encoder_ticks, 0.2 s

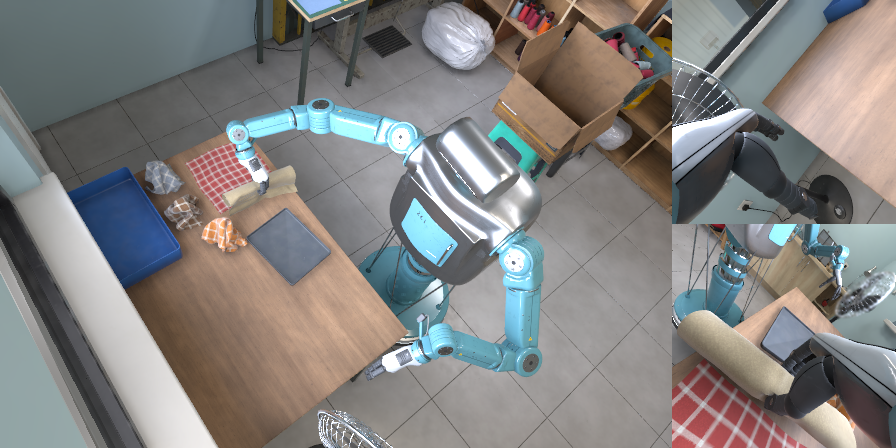R joints 53 66 -40 55 108 -96 -107, 437 -515 78, 0 0 -100, 2 100 0, 27, tips 14 20 125, 20 61 126, 4 62 125. L joints 30 46 -26 125 35 -77 29, 492 230 105, 7 -2 -100, -96 25 -7, 96, tips 15 12 123, 21 -106 124, 5 -106 126. Torso joints 256. Base. Camera 948 261 1505, -39 -31 -87, -78 61 13
2656,2795,1592,2672,3272,958,833,27,14,20,125,20,61,126,4,62,125,2394,2568,1750,3472,2441,1170,2383,96,15,12,123,21,-106,124,5,-106,126,256,0,0,2048

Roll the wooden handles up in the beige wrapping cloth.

2654,2792,1592,2667,3270,961,829,12,17,48,117,20,42,119,4,52,121,2394,2568,1750,3472,2441,1170,2383,96,16,12,123,21,-106,124,5,-106,126,256,0,0,2048
